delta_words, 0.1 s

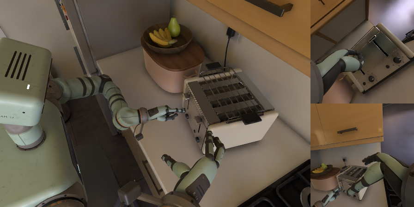R 51 357 194, -13 49 86, 91 -29 30, 81, tips 13 -10 103, 18 89 104, 3 90 105. L 52 655 493, 73 68 13, -64 73 -23, 0, tips 28 -66 79, 24 -92 102, 4 -34 54. Camera 758, -3 75 66, 100 4 0

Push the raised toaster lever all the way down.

R right 0 tipaway 0 L right 13 up 31 near 29 tipaway 3 cw 2 tipright 1t500500500i500499500m500500500
